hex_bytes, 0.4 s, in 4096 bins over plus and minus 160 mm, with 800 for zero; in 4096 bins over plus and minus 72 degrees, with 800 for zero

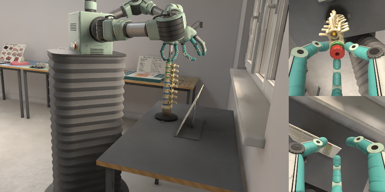R 272 87 1203, 60 80 -1, -29 20 -94, 44, tips 0 -30 146, 26 15 147, -26 15 146. L 158 142 1487, -1 100 0, 0 0 -100, 36, tips 0 26 147, 23 -13 146, -23 -13 147. Base. Camera 523, 1 25 97, 100 -5 0

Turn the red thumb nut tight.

800800800800800800B188008008008008008008008008007FC8038048017FE81BD3A8007A38007CD82380E85083180C800800800
